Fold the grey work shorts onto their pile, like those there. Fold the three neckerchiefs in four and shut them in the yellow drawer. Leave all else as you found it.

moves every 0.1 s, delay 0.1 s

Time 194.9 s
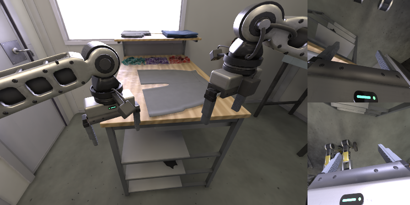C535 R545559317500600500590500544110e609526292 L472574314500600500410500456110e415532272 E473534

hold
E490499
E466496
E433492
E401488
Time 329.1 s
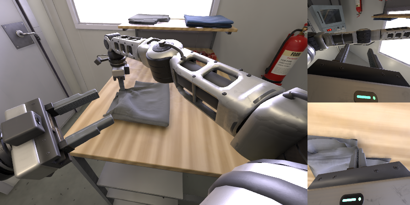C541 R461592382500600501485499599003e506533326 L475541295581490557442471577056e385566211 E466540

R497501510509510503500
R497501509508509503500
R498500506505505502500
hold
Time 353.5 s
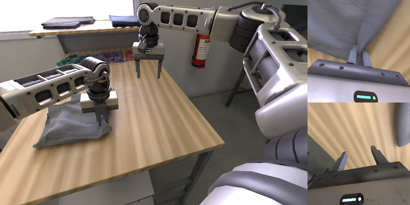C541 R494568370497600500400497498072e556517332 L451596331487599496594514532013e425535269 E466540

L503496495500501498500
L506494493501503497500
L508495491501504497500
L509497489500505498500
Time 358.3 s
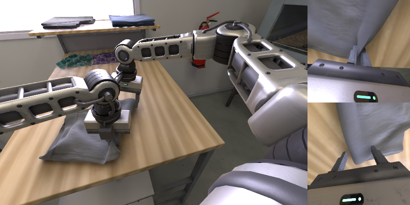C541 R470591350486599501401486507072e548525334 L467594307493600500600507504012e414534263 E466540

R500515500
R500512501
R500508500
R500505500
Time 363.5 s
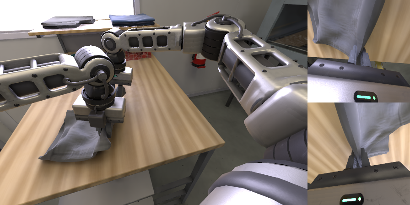C541 R462580351486599500401486498014e540522334 L462580308486599500599514502012e414525263 E466540

R496469499500501501500e498486497 L495468499
R496469500500501502500e499487497 L495468499500501502500e502474495
R496469499500501502500e499487497 L495469499500502502500e503470493
R496468499500502502500e499488497 L494469499500502502500e504467491
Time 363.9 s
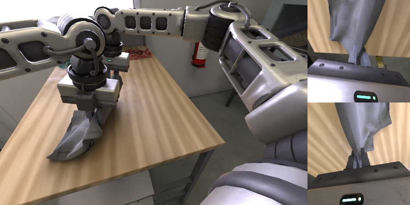C541 R460567351484599500401484500014e539515333 L460567307483599500599517501012e413516261 E466540

R497468499500502503500e500488497 L494469499500502503500e505471492
R498469500500502503500e501488496 L495468499500502503500e507474492
R499469500500503503500e501488496 L495468499500503503500e509473491
R500469500500503504500e502489496 L494468499500503504500e510472490
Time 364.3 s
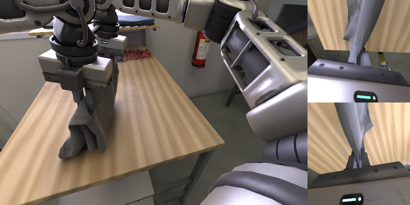C541 R459554350480598501402480502014e539510331 L458553307480598501598520498012e415504258 E466540

R500468500500503504500e504489496 L495468500500503505500e512471489
R501468500500504505500e506489496 L495469500500505506500e513473490
R503470499500506506500 L495470500500506506500e514474488
R505472499501507507500 L494472499501507507500e515474486
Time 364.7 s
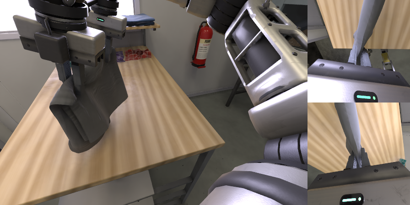C541 R459540350474597502404474507014e540506330 L455540307474596502596526493012e420492253 E466540

R506474498501507507500 L495473499501507507500e515477486
R507477498501508506500 L495477500501508507500e511484490
R507480498501508506500 L495481500501508507500e507489492
R507483498501508506500 L495483500501508507500e507488491
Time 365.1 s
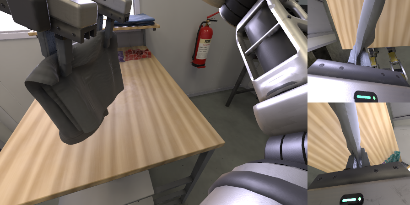C541 R461529349465593507408464517014e546502328 L453529307465593507592535483012e426483248 E466540

R508485497501508506500 L496484500501508506500e508486488
R508486497502508506500 L496486500502508506500e506488489
R508487497502508506500 L496487500502509506500
R508488497502509506500 L496488501502509506500
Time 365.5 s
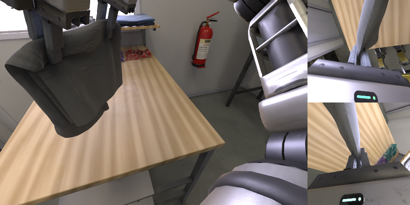C541 R464522348458590513414456527014e553501327 L451522307458590513586544474012e429478244 E466540

R508489497502509505500 L496489502502509506500
R509490497502508505500 L496489502502509505500
R509490497502508505500 L496490501502509505500
R509491496502509504500 L497491501503509505500
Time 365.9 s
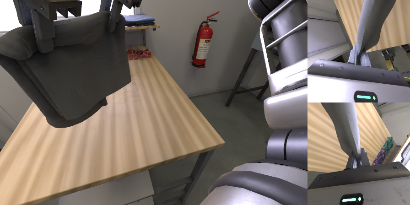C541 R468518347453586522422448536014e559500325 L449517308453586522578552464012e428476241 E466540

R509491496502509504500 L497491502503509505500
R509492496503509504500 L497491503502509504500
R509493496503509504495 L497492503502509504500
R509493496502509504495 L498493503503509504500
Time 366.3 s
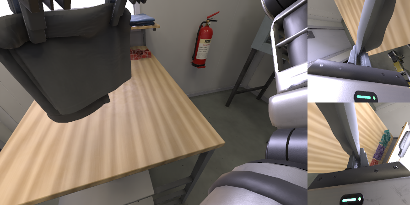C541 R471514345451581531431442544010e564500323 L448514309451582531569558456012e426475238 E466540

R510493496502510503500 L498493503503509504500
R510493495503510503500 L498493504502510504500
R510494494503509503500 L498494504502510503500
R510495495502509503500e508495494 L499495504503510503500
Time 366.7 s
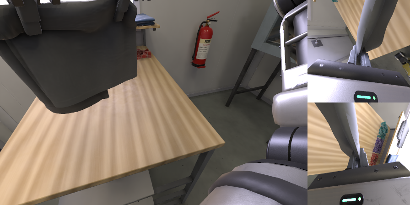C541 R475511343452578541441437550009e567499322 L447511310452578541559563450012e424474236 E466540

R510496495502510503500e507495494 L500496504503510503500
R509496494503510502500e505495495 L500496504503509503500
R509497494503509502500e504495495 L500497504503509502500
R508497494502509502500 L500497504502509502500
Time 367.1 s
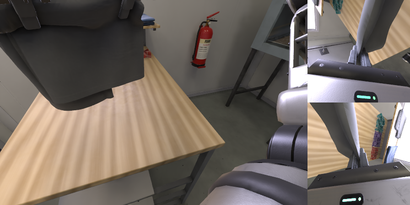C541 R479509341456574551451433555009e570497319 L447509312455574551549568445012e420474233 E466540

R508498495502508502500 L500498503502508502500
R506499496502506501500 L500498503502506502500
R504499497501504501500 L500499502501504501500
hold
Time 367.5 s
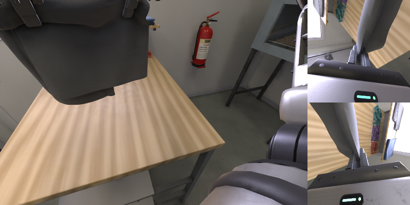C541 R483509339460571558459430558009e571495318 L447508314460571558541570442011e417475232 E466540

R501500500
hold
hold
hold
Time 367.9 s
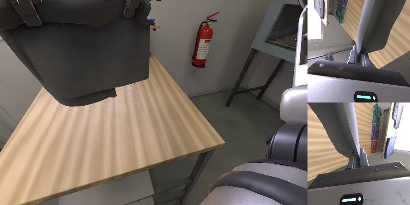C541 R483509338460571559461429559009e571495318 L447508314461571558540570441011e417475232 E466540

hold
hold
hold
hold
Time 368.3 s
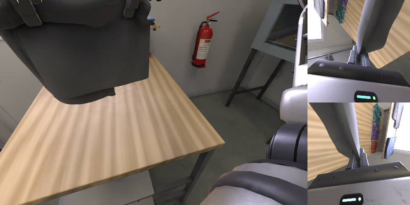C541 R483509338460571558461429559009e571495318 L447508314461571558540570441011e417475232 E466540

hold
hold
hold
hold
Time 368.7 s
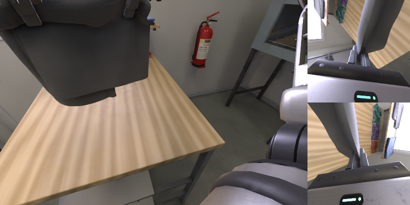C541 R483509338460571558461429559009e571495318 L447508314461571558540570441011e417475232 E466540

hold
hold
hold
hold
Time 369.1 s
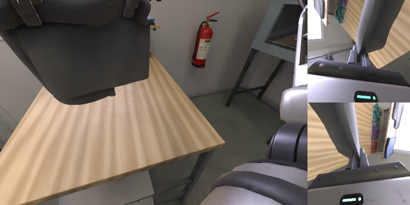C541 R483509338460571558461429559009e571495318 L447508314461571558540570441011e417475232 E466540

hold
hold
hold
hold
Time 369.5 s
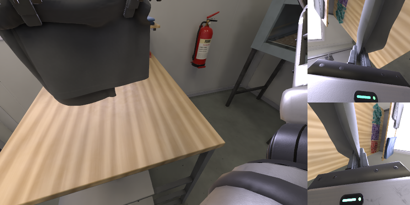C541 R483509338460571558461429559009e571495318 L447508314461571558540570441011e417475232 E466540

hold
hold
hold
hold
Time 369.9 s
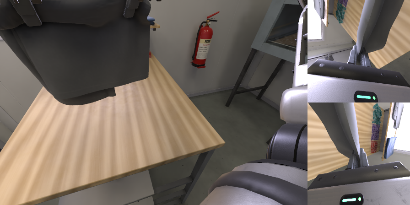C541 R483509338460571558461429559009e571495318 L447508314461571558540570441011e417475232 E466540

hold
hold
hold
hold
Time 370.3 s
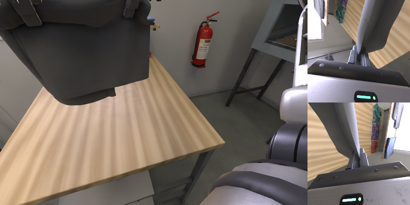C541 R483509338460571558461429559009e571495318 L447508314461571558540570441011e417475232 E466540

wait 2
R500498500 L500498500
R500493500e500493500 L500493500e501492498
R500486500e500486500 L500486499e500485498
R501481499e500480500 L500481499e499480499
R500477499e500478500 L500477500e500478499
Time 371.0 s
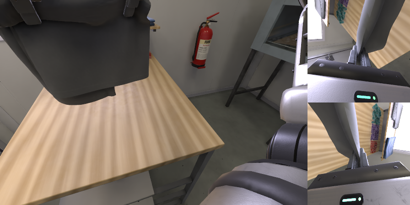C541 R483508338460571558461429559009e571495318 L447508314460571558540571441011e417475231 E466540

R500472500e499476499 L499472500e501477499
R500474500e499477499 L500474500e500478499
R501476500e500478500 L500477499e500478499
R501478500e500479500 L500479500e500478499
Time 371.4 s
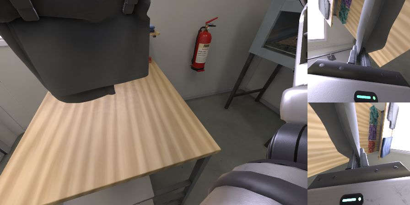C541 R483507338460571558461429559009e571494317 L447506314461571558540570441011e418475231 E466540

R501478500e500479500 L500478500e500479499
R500480500e500479500 L500480500e499480500
R500480500e500479500 L500480500e499479500
R500479500e500479500 L500479500e499478499
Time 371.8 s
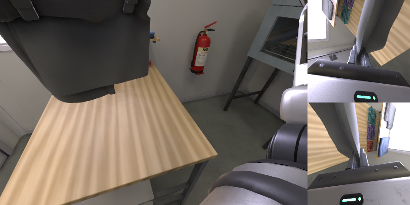C541 R483507338460571558461429559009e571494317 L447506314461571558540570441011e418475231 E466540

R500478500e500478500 L500477499e500478499
R500478500e500478500 L500478499e499478499
R500478500e500478500 L500477500e499478499
R501479500e501479500 L500479500e499478500
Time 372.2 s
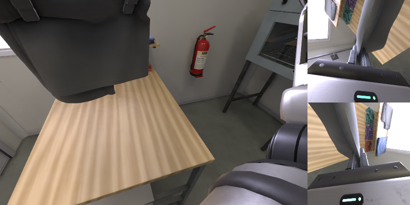C541 R483507338460571558461429559009e571494317 L447507314460571558540570441011e418475231 E466540

R501478500e501478500 L500478500e500478499
R500479500e500479500 L500480500e499479499
R500484500e501481500 L500483499e499480500
R500490500e501486501 L500490499e498485500
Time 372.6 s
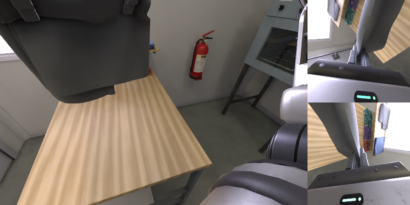C541 R483507338460571558461429559009e571495317 L447507314461571558540570441011e417475231 E466540

hold
hold
hold
hold
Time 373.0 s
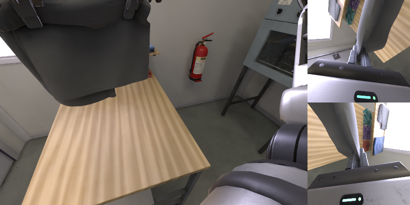C541 R483509338460571558461429559009e571495318 L447509314461571558540570441011e417475232 E466540

L500498500
hold
hold
hold
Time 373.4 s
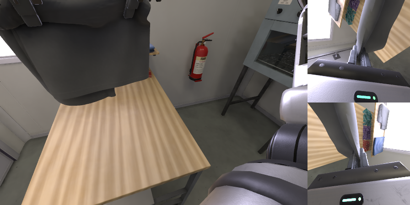C541 R483509338460571558461429559009e571495318 L447508314460571558540570441011e417475232 E466540

B500500501
B500500506
B500500513
B500500521
B500500529
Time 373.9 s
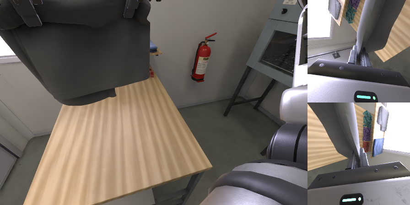C541 R483509338460571558461429559009e572495317 L447508314460571558540570441011e417475232 E466540

L499499499 B500500536
B500500543
R499499500 B500500549
L499500499 B500500555
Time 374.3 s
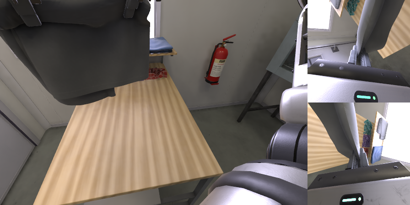C541 R483509338460571558461429559009e571495318 L447508314461571558540570441011e417475231 E466540

B500500561
R500500499 B500500566
B500500570
B500500574
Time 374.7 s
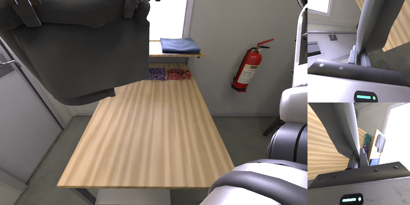C541 R483509338460571558461429559009e571495318 L447509314461571558540570441011e417475231 E466540

R500499500 B500500578
L499499499 B500500581
B500500583
B500500585
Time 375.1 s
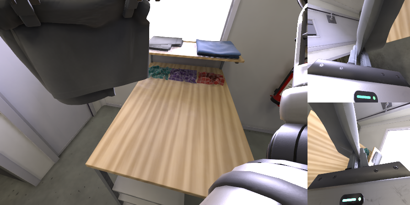C541 R483509338460571558461429559009e574495315 L447508314461571558540570441011e417475234 E466540

B500500585
B500500585
B500500585
B500500584
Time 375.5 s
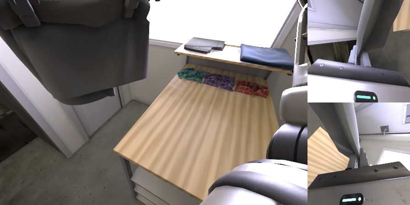C541 R483509338460571558461429559009e574495315 L447508314461571558540570441011e417475234 E466540

B500500582
B500500579
B500500576
B500500572
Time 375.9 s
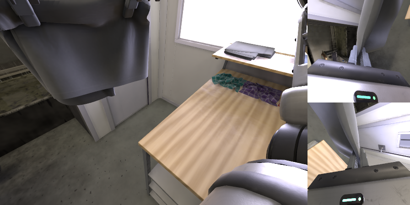C541 R483509338460571558461429559009e574495316 L447508314461571558540570441011e417475234 E466540

B500500567
B500500562
L501499500 B500500557
B500500551
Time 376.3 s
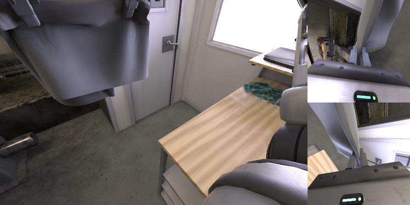C541 R483509338460571558461429559009e573495316 L447508314461571558540570441011e417475233 E466540

B500500545
L500500500501500500500 B500500538
R501500500 B500500531
B500500524
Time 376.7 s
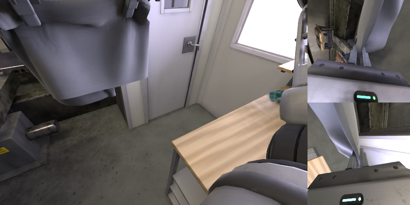C541 R483509338460571559461429559009e571495318 L447508314461571559539571442011e417475231 E466540

L501499500 B500500516
R502499500 B500500508
B502500502
L501500500 B510500500
